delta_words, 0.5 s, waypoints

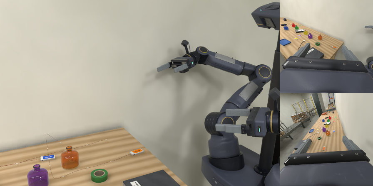R 130 345 1397, -79 19 -59, -56 17 81, 110. L 261 371 870, -86 16 47, 48 -4 88, 110. Base. Camera 654, 0 31 95, 100 0 0

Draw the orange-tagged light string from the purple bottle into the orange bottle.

R up 125 L up 126
